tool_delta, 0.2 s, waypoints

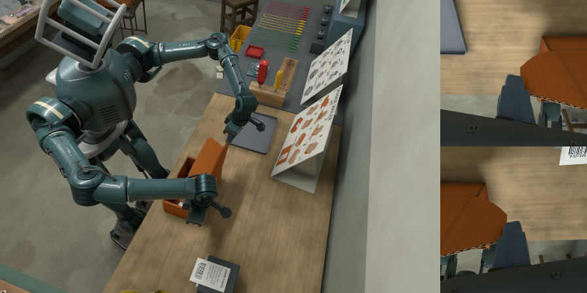R -43 916 462, -19 98 7, -15 4 -99, 0. L 85 913 804, -19 98 8, -53 -4 -85, 0. Base. Camera 1100, 4 77 64, 100 -5 0

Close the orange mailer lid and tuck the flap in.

R490492502504496500501 L490509502497496500501 B500500500
